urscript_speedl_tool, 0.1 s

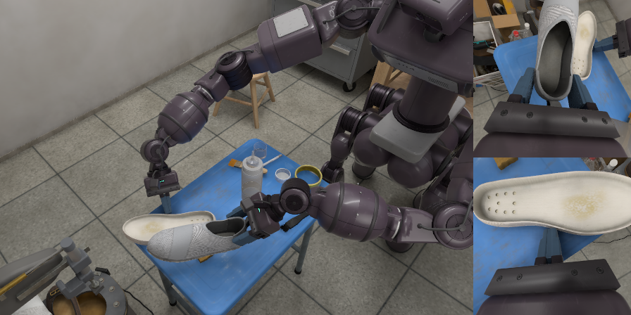R -208 871 615, 19 77 -61, -95 -1 -30, 0. L -3 778 486, -79 60 -14, -22 -7 97, 59. Camera 894, 0 73 69, 100 0 0

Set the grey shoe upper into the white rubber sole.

speedl(in_tool([0.001, 0.000, 0.000, 0.00, 0.00, 0.00]), a=5) # right
rq_move(254) # right
speedl(in_tool([0.063, 0.144, 0.107, -0.07, -0.05, 0.07]), a=5) # left
rq_move(123) # left
